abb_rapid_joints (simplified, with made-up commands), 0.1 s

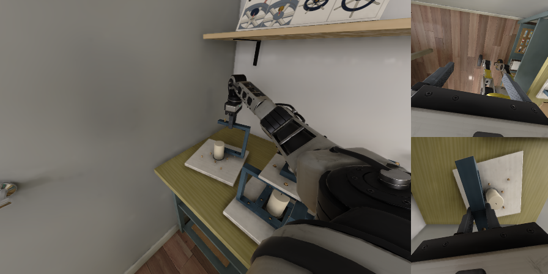R joints 72 52 -37 40 -127 104 -41, 498 -565 1026, 1 1 -100, -34 94 1, 26. L joints -9 127 24 130 -54 76 -134, 305 263 1133, 0 0 -100, 0 -100 0, 110. Torso joints 467. Base. Head -40 33. Camera 108 -58 1360, 64 -54 -55, -65 -76 0
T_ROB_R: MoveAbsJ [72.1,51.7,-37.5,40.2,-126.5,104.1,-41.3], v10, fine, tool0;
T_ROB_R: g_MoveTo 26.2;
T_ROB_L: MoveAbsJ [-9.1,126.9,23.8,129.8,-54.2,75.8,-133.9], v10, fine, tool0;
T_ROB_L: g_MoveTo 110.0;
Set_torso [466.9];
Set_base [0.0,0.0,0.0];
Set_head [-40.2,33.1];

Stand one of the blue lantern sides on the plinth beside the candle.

T_ROB_R: MoveAbsJ [71.4,51.9,-37.4,40.7,-126.3,103.9,-41.0], v30, fine, tool0;
T_ROB_R: g_MoveTo 0.0;
